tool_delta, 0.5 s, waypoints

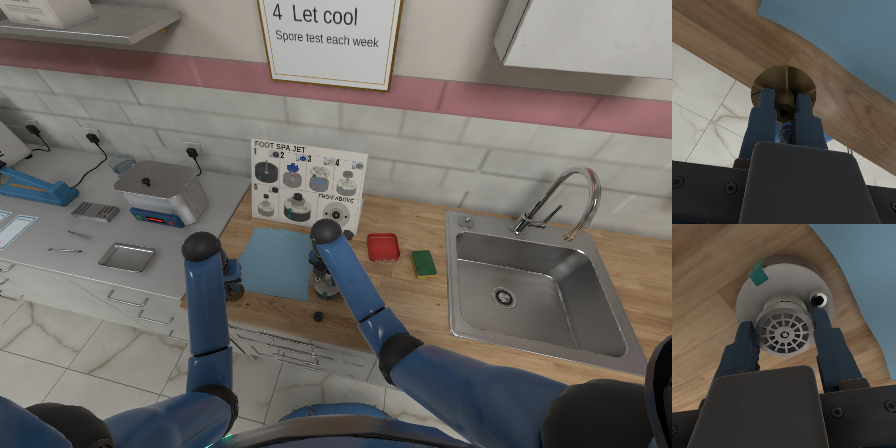R -26 762 399, 0 100 0, -84 -1 54, 47. L -300 733 345, -1 100 4, 98 0 22, 17. Base. Camera 840, 0 78 62, 100 0 0

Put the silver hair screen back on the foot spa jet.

R499500508501500531490 L501500500500500500483 B500500500
